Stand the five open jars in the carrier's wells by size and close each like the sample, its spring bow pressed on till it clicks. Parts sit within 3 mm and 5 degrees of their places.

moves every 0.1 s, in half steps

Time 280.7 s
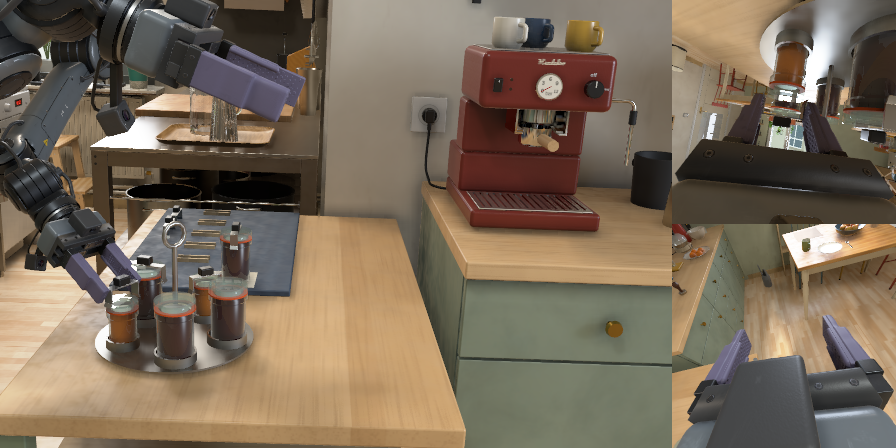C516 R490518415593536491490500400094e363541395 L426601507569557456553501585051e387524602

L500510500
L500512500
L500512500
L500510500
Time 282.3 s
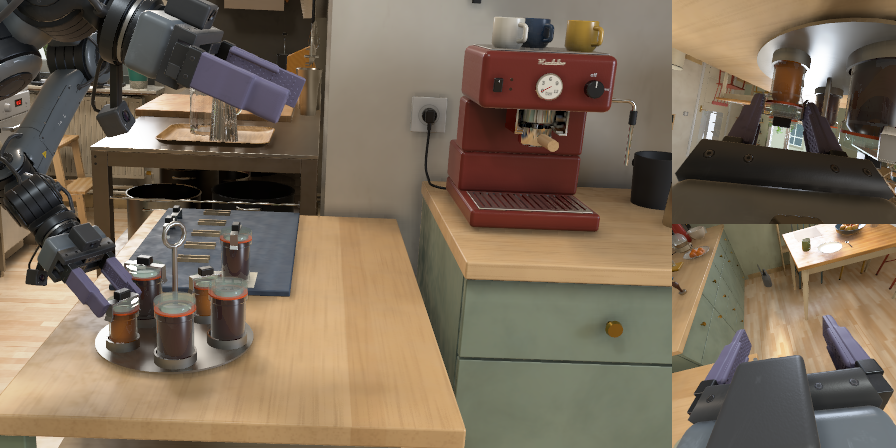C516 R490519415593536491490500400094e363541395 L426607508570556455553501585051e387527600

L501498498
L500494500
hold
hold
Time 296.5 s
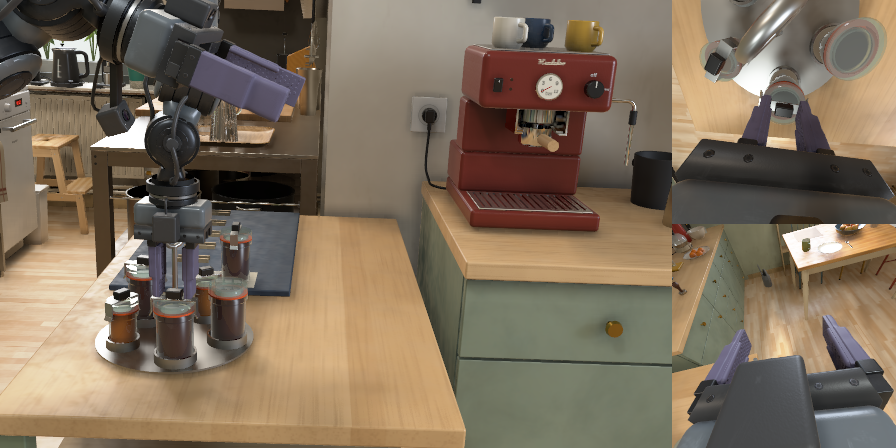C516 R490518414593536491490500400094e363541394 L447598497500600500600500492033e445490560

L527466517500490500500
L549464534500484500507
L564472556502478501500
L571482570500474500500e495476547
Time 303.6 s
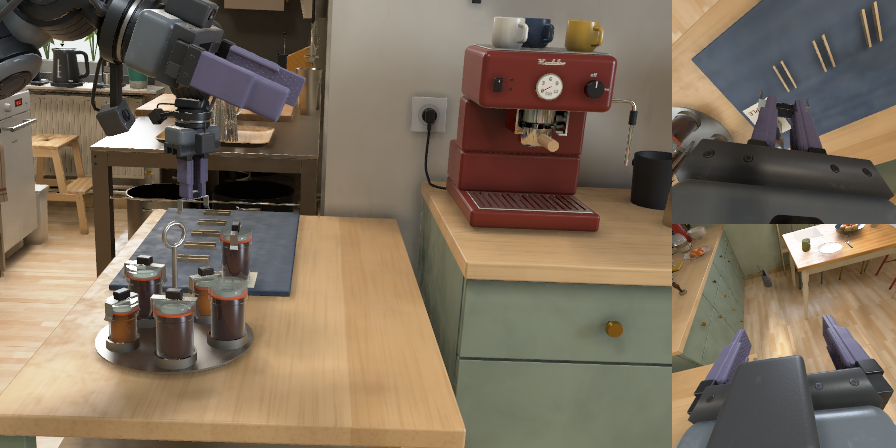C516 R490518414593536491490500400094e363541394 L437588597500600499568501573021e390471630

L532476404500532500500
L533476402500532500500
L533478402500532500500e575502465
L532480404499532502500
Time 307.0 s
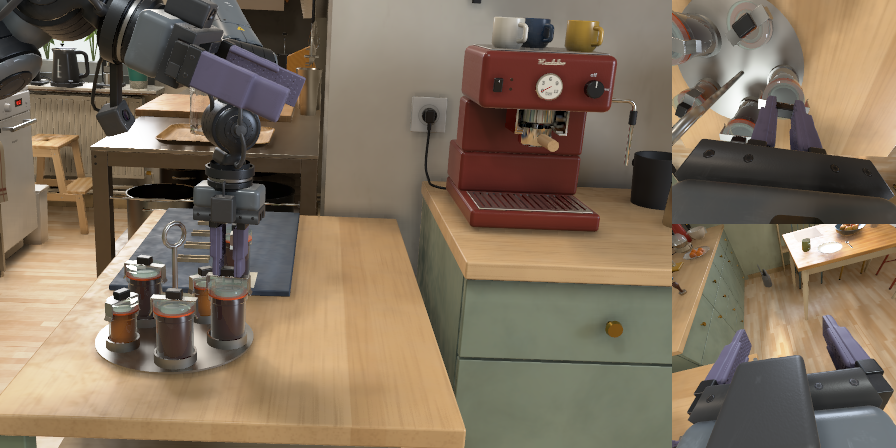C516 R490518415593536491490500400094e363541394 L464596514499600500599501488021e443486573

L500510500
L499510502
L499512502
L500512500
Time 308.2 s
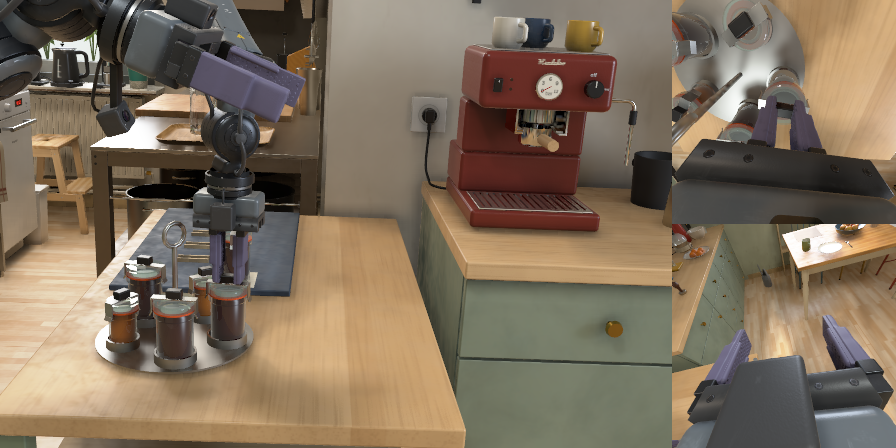C516 R490519414593536491490500400094e363541394 L464598514500600500599500488021e443488572

hold
hold
hold
L500500500
L500502500500500500512
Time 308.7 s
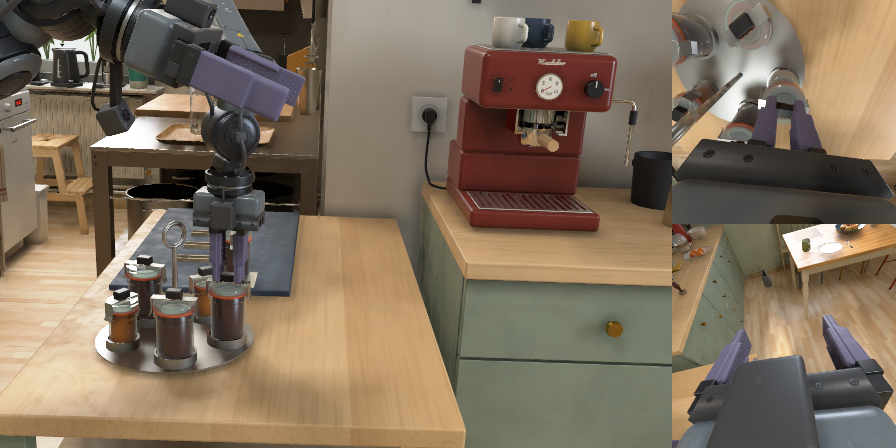C516 R490518414593536491490500400094e363541394 L464598514500600500599500488021e443488572

hold
hold
hold
hold
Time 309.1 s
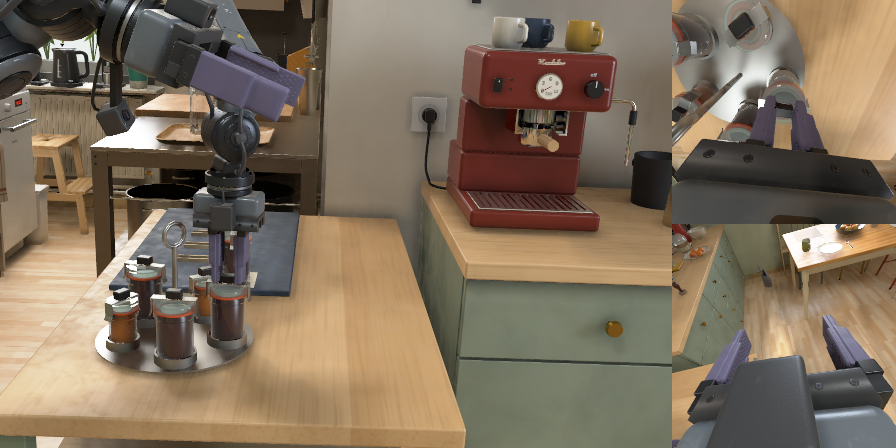C516 R490518415593536491490500400094e363541394 L464598514499600500599501488031e443488572

hold
L500502500
hold
hold
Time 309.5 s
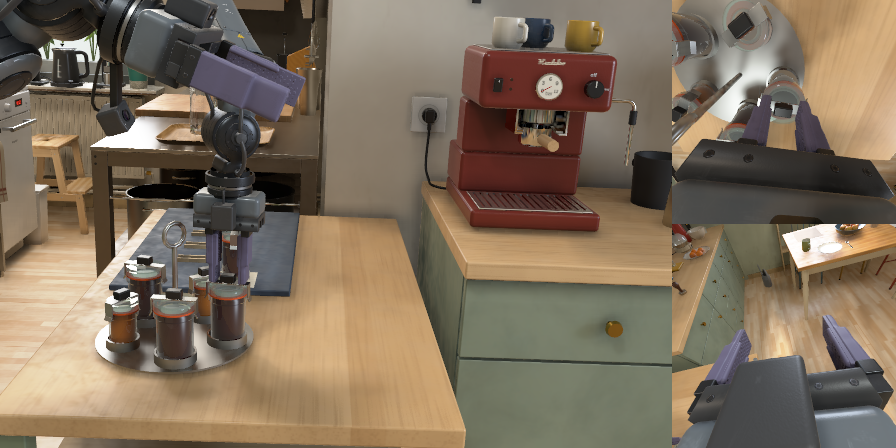C516 R490518415593536491490500400094e363541394 L464598514500600500599500488033e443488572

hold
L502490501
L504480505
L514468519e504474512
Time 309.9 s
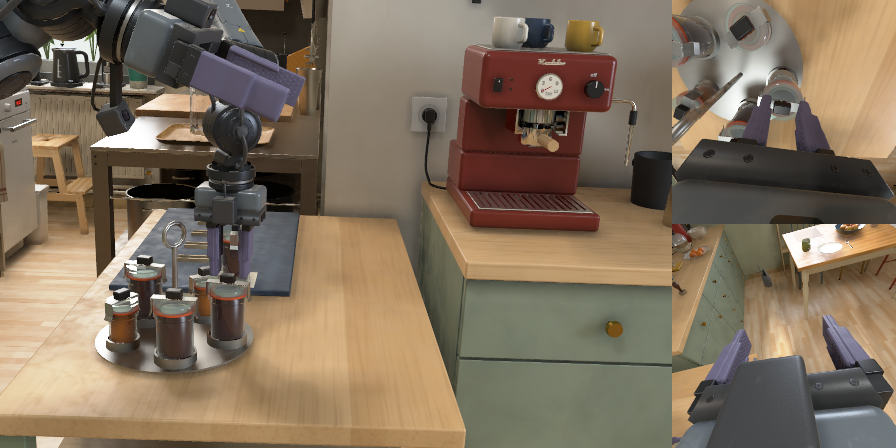C516 R490518414593536491490500400094e363541394 L465595515499600500599501488033e443487573

L526462534500500500540
L543460552500500500540
L551464564500500500540
L555466569500500500540
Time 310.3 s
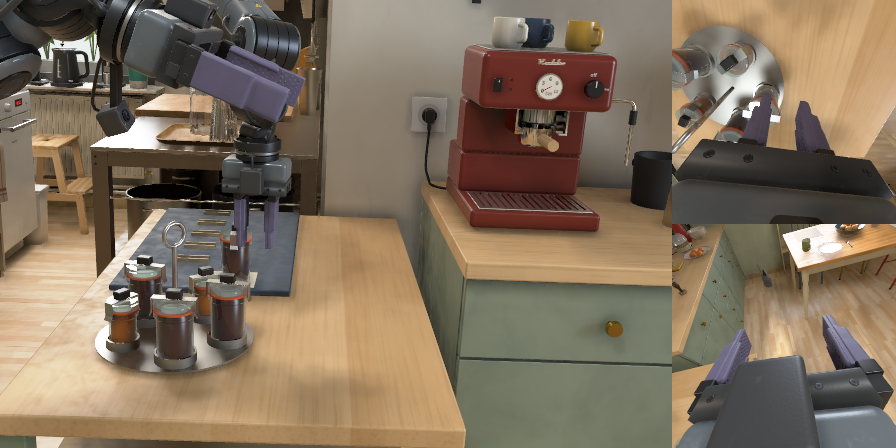C516 R490518415593536491490500400094e363541394 L475587527500600500599500488040e442480580

L556472568500500500540
L551480562500500500540
L541486551500500500533
L528496535
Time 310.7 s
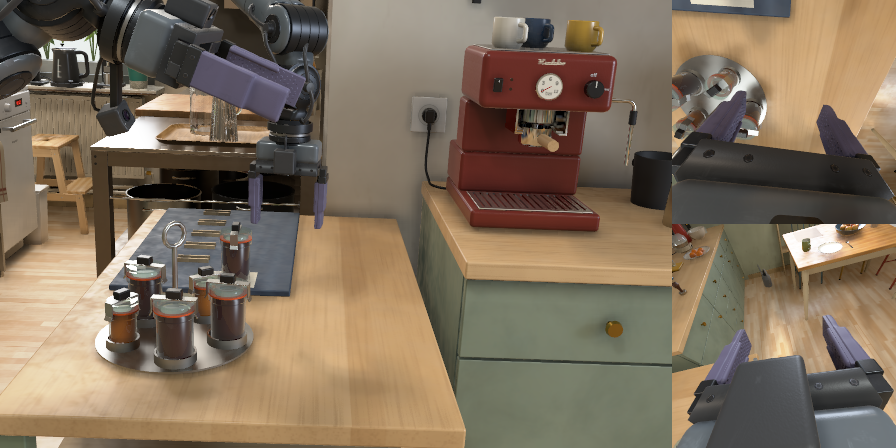C516 R490518415593536491490500400094e363541394 L485583540500600500599500488094e441476585

L517502521
L506504509
hold
hold
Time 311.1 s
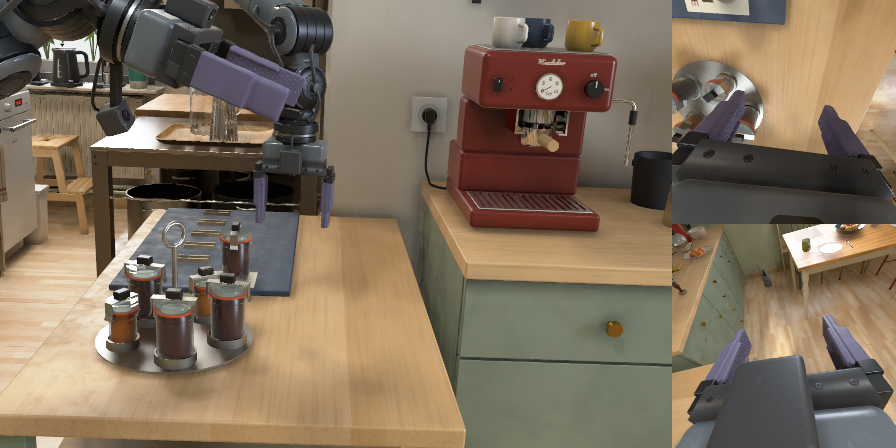C516 R490518415593536491490500400094e363541394 L486583542500600500599500487094e441476585

L500500500
hold
hold
hold
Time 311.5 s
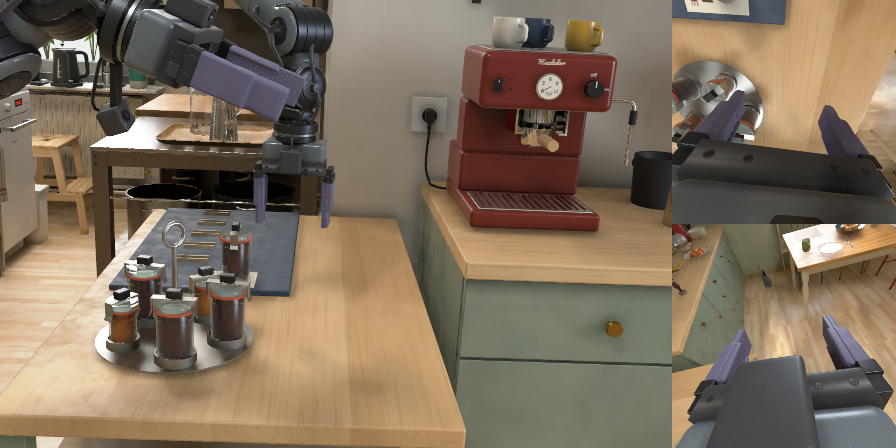C516 R490518415593536491490500400094e363541394 L486583542500600500599500488094e441476585

hold
hold
hold
hold
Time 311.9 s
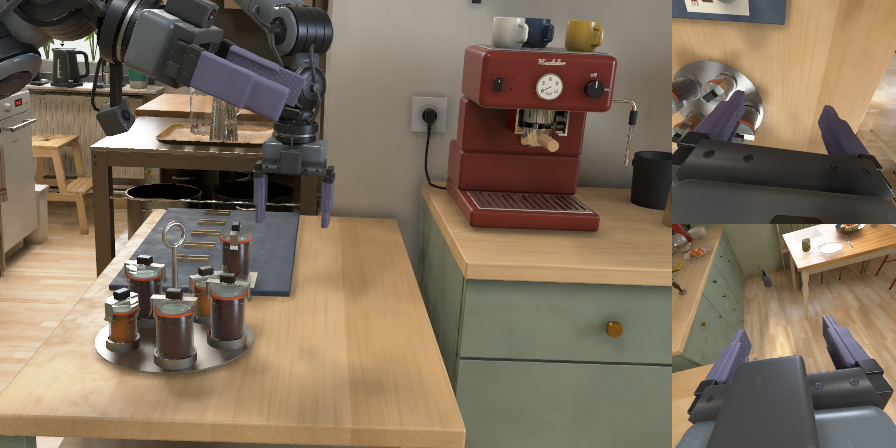C516 R490518414593536491490500400094e363541394 L486583542500600500599500488094e441476585

done
